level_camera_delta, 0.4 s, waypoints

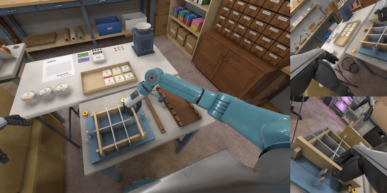R -58 539 325, -2 100 -3, -94 -2 -33, 5, tips 15 37 124, 24 56 125, 7 57 125. L -418 404 138, -1 100 0, 3 0 -100, 96, tips 15 12 123, 21 -106 124, 4 -106 125. Base. Camera 622, 0 79 62, 100 0 0

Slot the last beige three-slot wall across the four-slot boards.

R500507500500501501495t502514495i498493498m499493497 B500500500
